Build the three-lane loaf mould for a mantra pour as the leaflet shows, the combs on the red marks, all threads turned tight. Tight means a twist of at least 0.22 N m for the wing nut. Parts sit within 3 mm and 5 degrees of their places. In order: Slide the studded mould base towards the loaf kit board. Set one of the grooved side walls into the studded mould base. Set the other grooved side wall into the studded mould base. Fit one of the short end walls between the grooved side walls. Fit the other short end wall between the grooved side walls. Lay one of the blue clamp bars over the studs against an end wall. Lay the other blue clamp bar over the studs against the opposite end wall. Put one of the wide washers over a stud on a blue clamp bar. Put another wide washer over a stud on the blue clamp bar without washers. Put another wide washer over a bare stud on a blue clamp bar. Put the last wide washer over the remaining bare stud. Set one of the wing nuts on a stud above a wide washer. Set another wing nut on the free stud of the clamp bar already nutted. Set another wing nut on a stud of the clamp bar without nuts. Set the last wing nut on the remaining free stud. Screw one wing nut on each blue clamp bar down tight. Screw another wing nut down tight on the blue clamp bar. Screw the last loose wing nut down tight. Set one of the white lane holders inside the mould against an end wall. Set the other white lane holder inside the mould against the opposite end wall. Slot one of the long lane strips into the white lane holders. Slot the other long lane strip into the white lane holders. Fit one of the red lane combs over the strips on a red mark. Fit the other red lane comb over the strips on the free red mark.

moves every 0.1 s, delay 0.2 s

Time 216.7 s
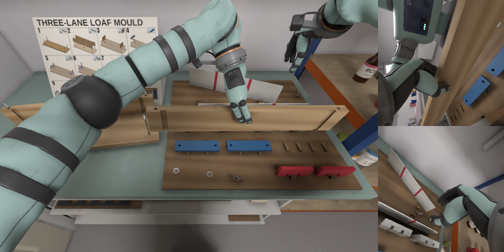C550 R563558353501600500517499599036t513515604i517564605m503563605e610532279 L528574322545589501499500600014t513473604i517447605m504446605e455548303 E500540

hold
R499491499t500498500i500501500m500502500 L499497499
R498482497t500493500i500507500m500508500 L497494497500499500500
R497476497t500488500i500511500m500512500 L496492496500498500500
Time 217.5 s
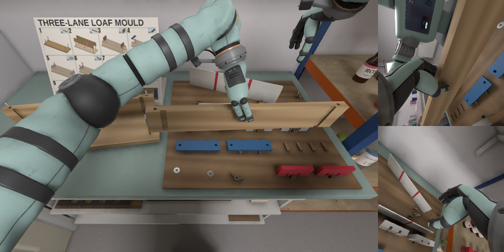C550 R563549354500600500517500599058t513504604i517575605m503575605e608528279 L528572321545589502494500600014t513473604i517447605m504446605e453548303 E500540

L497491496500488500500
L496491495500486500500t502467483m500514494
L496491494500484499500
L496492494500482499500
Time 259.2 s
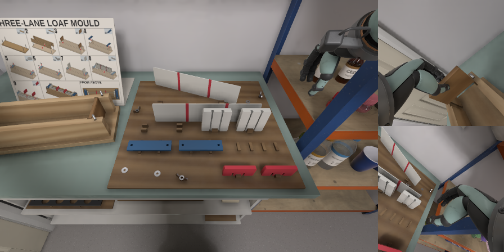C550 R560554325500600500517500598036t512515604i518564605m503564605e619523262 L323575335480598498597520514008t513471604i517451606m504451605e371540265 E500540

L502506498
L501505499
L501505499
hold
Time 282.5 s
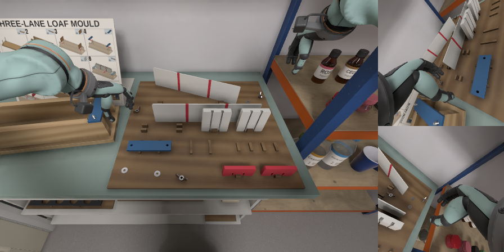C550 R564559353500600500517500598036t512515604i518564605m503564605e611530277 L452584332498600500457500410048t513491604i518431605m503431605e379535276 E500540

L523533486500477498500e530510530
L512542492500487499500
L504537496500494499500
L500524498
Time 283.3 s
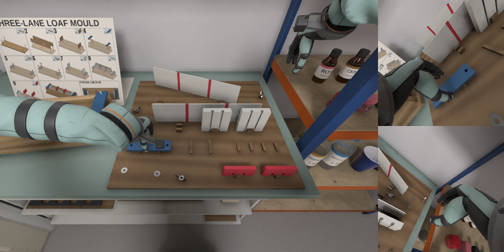C550 R564559353500600500517500598036t512515604i518564605m503564605e611529276 L465605324500600500500500400048t513491604i518431605m503431605e392544290 E500540

hold
hold
hold
hold
L499498499
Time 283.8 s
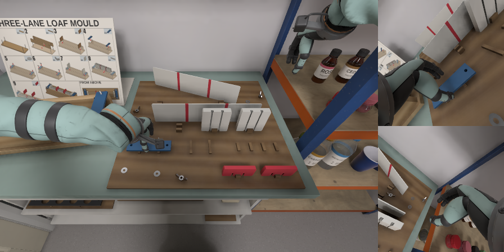C550 R564559353500600500517500598036t512515604i518564605m503564605e611529276 L465605324500600500500500400048t513491604i518431605m503431605e392544290 E500540

hold
L499499499
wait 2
L500505498
L500511498500499501500
L500512499
L500509499
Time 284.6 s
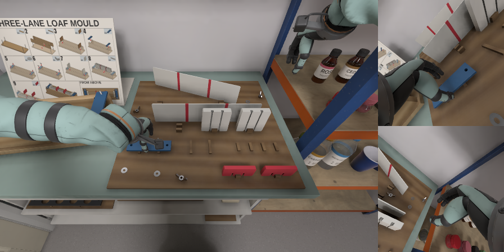C550 R564559353500600500517500598036t512515604i518564605m503564605e611529276 L465607324500600500500500400048t513491604i518431605m503431605e393546290 E500540

L500505498
hold
hold
Lt500497500i500503500m500503500
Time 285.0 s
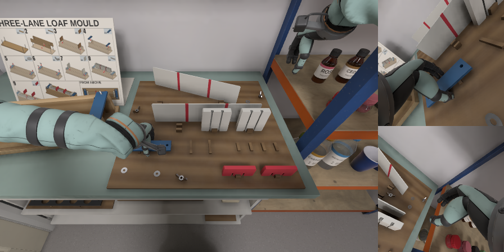C550 R564559353500600500517500598036t512515604i518564605m503564605e611529276 L465610324500600500501500400048t513491604i518431605m503431605e393548290 E500540

Lt500494500i500505500m500505500
Li500505500m500505500
Lt500495500i500505500m500505500
Lt500496500i500505500m500505500
Lt500496500i500505500m500505500
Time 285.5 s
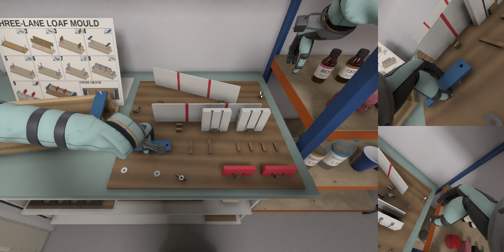C550 R564559353500600500517500598036t512515604i518564605m503564605e611529276 L465610324499600500501500400039t513486604i518435605m503435605e393548290 E500540

Lt500496500i500505500m500505500
Lt500498500i500501500m500501500
Lt500493499i500503499m500501499
Lt501489498i500505499m500502499
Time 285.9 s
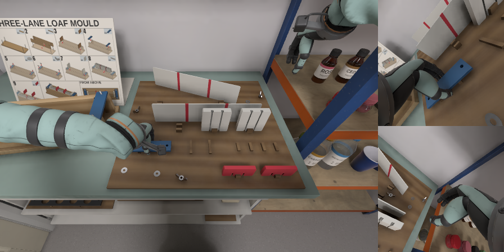C550 R564559353500600500517500598036t512515604i518564605m503564605e611529276 L465610324499600500501500400034t513485605i518439606m503439606e393548290 E500540

L499497499t501488498
L499491500t501488498i499507499m500505499
L500485499i499508499
L500482499
L500482499
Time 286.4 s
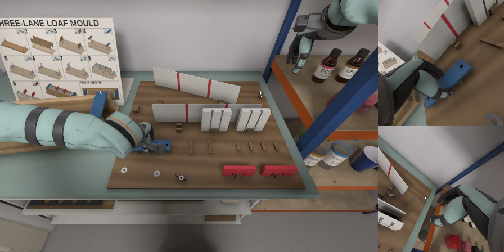C550 R564559353500600500517500598036t512515604i518564605m503564605e611529276 L465608324499600500501500400032t513483604i518439605m503439605e393546290 E500540

L500489499
L500496499
L500498499
hold
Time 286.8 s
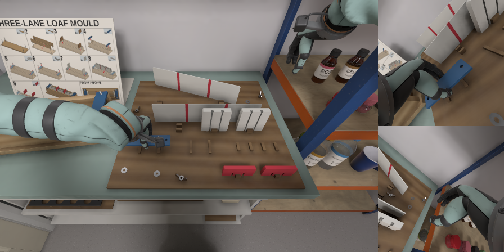C550 R564559353500600500517500598036t512515604i518564605m503564605e611529276 L465603324499600500501500400032t513483605i517439606m503439605e392543290 E500540

L500496499
L499486499
L497474499
L491460499500497500500
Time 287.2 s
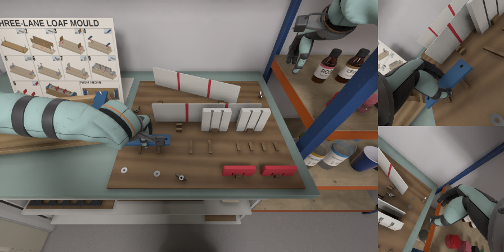C550 R564559353500600500517500598036t512515604i518564605m503564605e611529276 L465600324500600500501500400032t513483605i517439606m503439605e392541289 E500540

L481451500500494500500
L464456501500488500500
L448466502500483500500
L439480503500480500500
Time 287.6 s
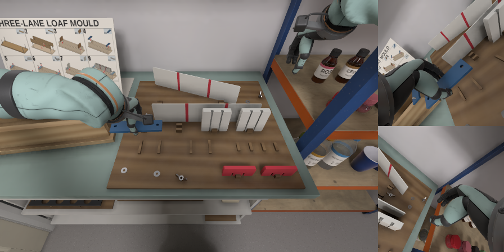C550 R564559353500600500517500598036t512515604i518564605m503564605e611529276 L456583325500600500511500401032t513483605i517439606m503439605e386529282 E500540

L435492504500478500500
L433498504500478500500
L432499504500478500500
L432499504500477501500
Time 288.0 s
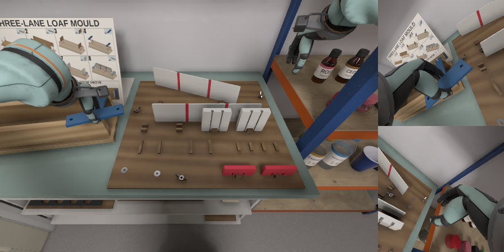C550 R564559353500600500517500598036t512515604i518564605m503564605e611529276 L429578327501600500541500409032t513483605i517439606m503439605e374526265 E500540

L433499503500477501500
L433499503501477501500
L432499504501477501500t499489498i500508498
L432499504500478501500
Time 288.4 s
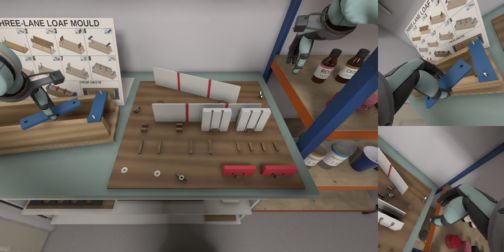C550 R564559353500600500517500598036t512515604i518564605m503564605e611529276 L399578329501600501569500428032t513483605i517439606m503439605e369526252 E500540

L433499504500478501500
L433500503500477501500
L433499503501477501500
L433499503501478501500e502502510
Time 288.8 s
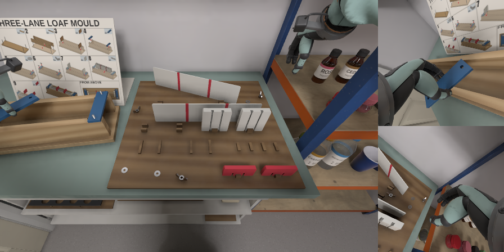C550 R564559353500600500517500598036t512515604i518564605m503564605e611529277 L370578331501600501589499455032t511484605i518440605m503439605e367527248 E500540

L433499504500478501500e504503516
L433498504500478502500t502488498i500507499e506507523
L434500503500478502500e509509529
L440501503501480502500e511512534
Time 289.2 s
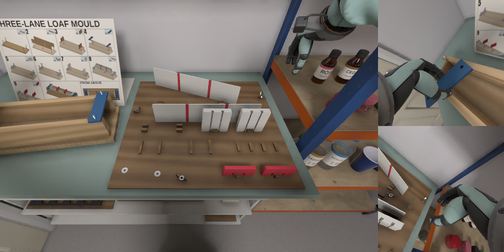C550 R564559353500600500517500598036t512515604i518564605m503564605e612530277 L344578333501600501598499482032t511484605i518440605m503439605e368528251 E500540

L449503502501483502500
L468510500500489502500
L486514499500495502500
L496509498
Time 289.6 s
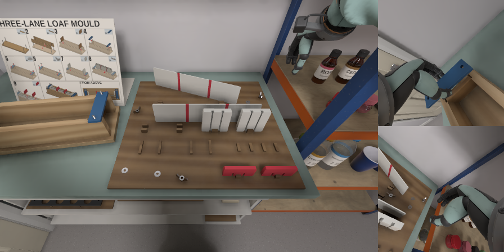C550 R564559353500600500517500598036t512515604i518564605m503564605e612530276 L319581334501600501599499511032t512483605i518440606m503439605e374535267 E500540

hold
hold
hold
L501499499
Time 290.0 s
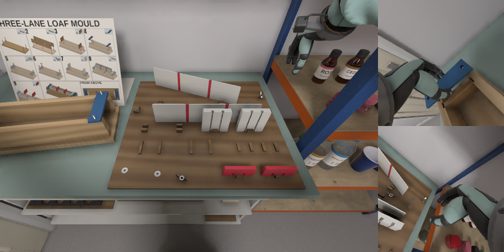C550 R564559353500600500517500598036t512515604i518564605m503564605e612530276 L318584334499600501599501512032t512483605i518440606m503439605e374536268 E500540

hold
hold
hold
hold
hold
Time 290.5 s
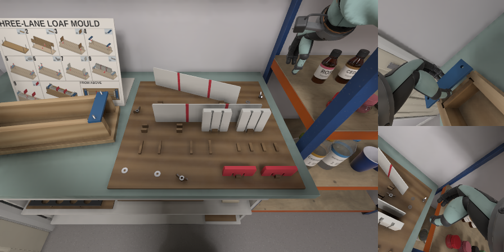C550 R564559353500600500517500598036t512515604i518564605m503564605e612530276 L318584334499600501599501512032t512484605i518440606m503439605e374536268 E500540

L503497498
hold
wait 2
L501499499500499500500
L501501499500498500500
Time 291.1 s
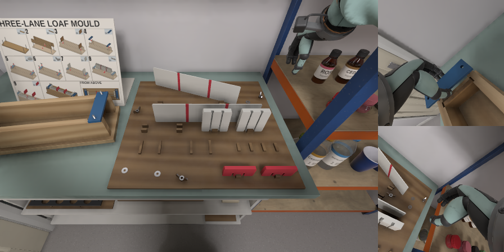C550 R564559353500600500517500598036t512515604i518564605m503564605e612530276 L318584334499600501599501512032t512483605i518440606m503439605e373536267 E500540

L502503499500498500500
L502503499500498500500
L501503499
L501503499
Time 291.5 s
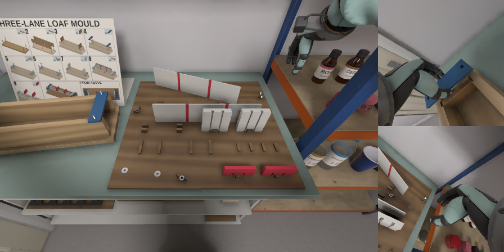C550 R564559353500600500517500598036t512515604i518564605m503564605e612530276 L318586334499600501599501515032t512483605i518440606m503439605e374537268 E500540

L502504499
L502504498
L501503498
L501503499
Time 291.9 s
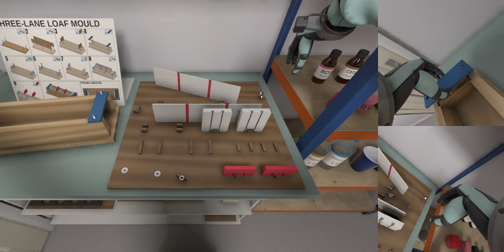C550 R564559353500600500517500598036t512515604i518564605m503564605e612530276 L318588334499600501599501515032t512483605i518439606m503439605e374538269 E500540

L501503499
L501503499
L502503498
L502501498
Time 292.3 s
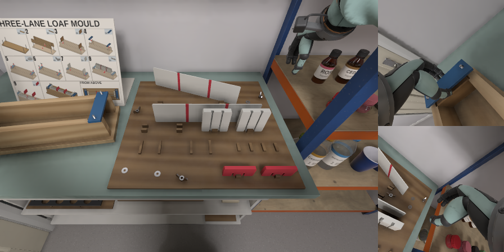C550 R564559353500600500517500598036t512515604i518564605m503564605e612530276 L318590334499600501599501515032t512483605i518439606m503439605e374539269 E500540

L501498499
hold
hold
hold
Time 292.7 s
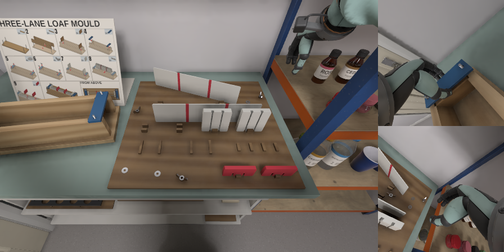C550 R564559353500600500517500598036t512515604i518564605m503564605e612530276 L318591334499600501599501515032t512483605i518439606m503439605e374539269 E500540

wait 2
L502497498
L502498497
L501498497
L501498497
L502499498
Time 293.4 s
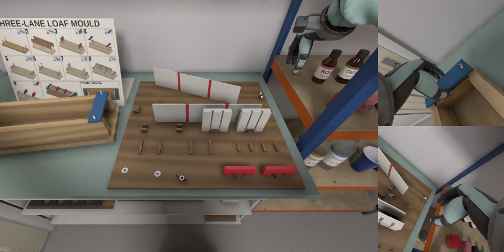C550 R564559353500600500517500598036t512515604i518564605m503564605e612530276 L318591334499600501599501515032t512483605i518439606m503439605e374539268 E500540

L501500499
hold
hold
hold
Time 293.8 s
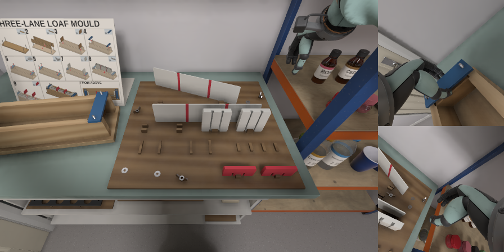C550 R564559353500600500517500598036t512515604i518564605m503564605e611530276 L318591334499600501599501515032t513483605i518439606m503439605e374539268 E500540

L501499499501500500500
Lt502489498i499508498
L502500499501500500500
L503500500501500500500
L501500499
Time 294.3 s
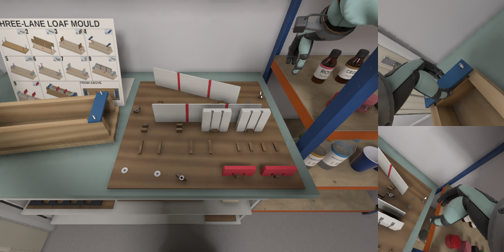C550 R564559353500600500517500598036t512515604i518564605m503564605e611530277 L318591334499600502599501515031t513483605i518440606m503439605e373539268 E500540

L499500499
L500500499
hold
L502500500
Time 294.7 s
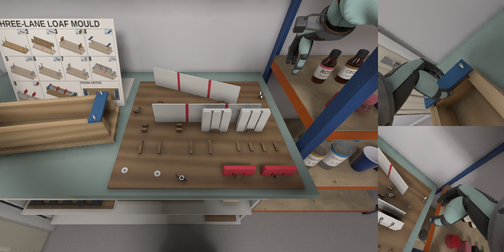C550 R564559353500600500517500598036t512515604i518564605m503564605e611530277 L318591334499600503599500515031t513483605i517440605m503439605e373539268 E500540

hold
hold
hold
L501498499
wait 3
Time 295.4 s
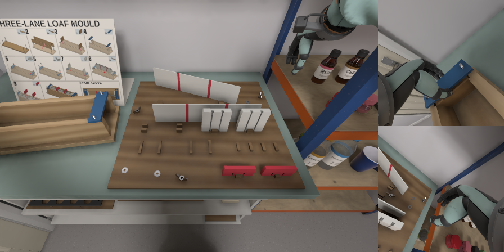C550 R564559353500600500517500598036t512515604i518564605m503564605e611530277 L318591334499600503599500515032t513483605i517440605m503439605e373539268 E500540

hold
L501498499
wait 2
Lt501492499i500505499m500503500
Lt500498500i500502500m500501500
Lt500501500i500499500m500499500
Lt500501500i500499500m500499500
Lt500502500i500498500m500498500
Lt500502500i500497500m500497500
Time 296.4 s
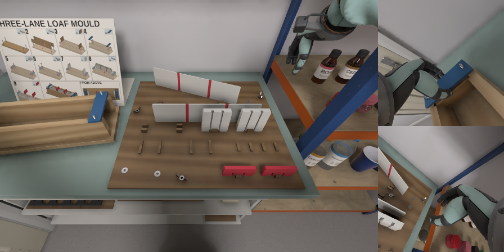C550 R564559353500600500517500598036t512515604i518564605m503564605e612530276 L318591334499600503599500515035t513486605i518438605m503438606e373539268 E500540

Lt500505500i500495500m500495500
L501498498t500503500
Li500497500
hold
L501496499
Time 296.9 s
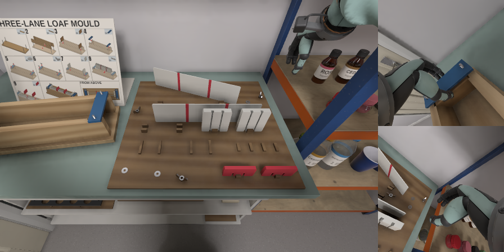C550 R564559353500600500517500598036t512515604i518564605m503564605e612530276 L318591334499600503599500515043t512489605i518433605m503433606e373539268 E500540

L501490499
L502485499
L502483499
L501484499
L501490498
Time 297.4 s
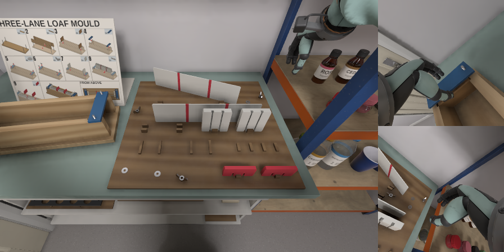C550 R564559353500600500517500598036t512515604i518564605m503564605e612530276 L318588334499600503599500515044t512489605i518433605m503433606e373538268 E500540

hold
hold
hold
hold
hold
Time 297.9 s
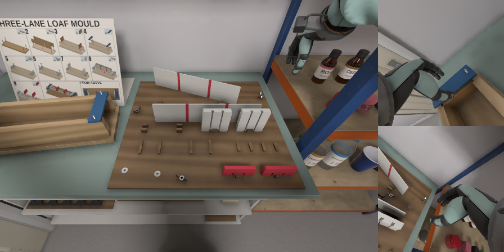C550 R564559353500600500517500598036t512515604i518564605m503564605e612530276 L318584334499600503599500515044t512489605i518433605m503433606e374537267 E500540

Lt500503500i499496500m500504498
Lt500510501i498489501m501516489
Lt500517500i496482500m501527474
Lt500518498i496483498m502525462
Lm501515469
hold
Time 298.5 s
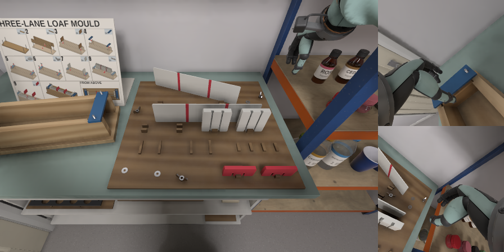C550 R564559353500600500517500598036t512515604i518564605m503564605e612530276 L318584334499600503599500515054t512504605i514416605m504459581e374537267 E500540

Lt500503499m501501493
Li500499500m500500497
hold
hold
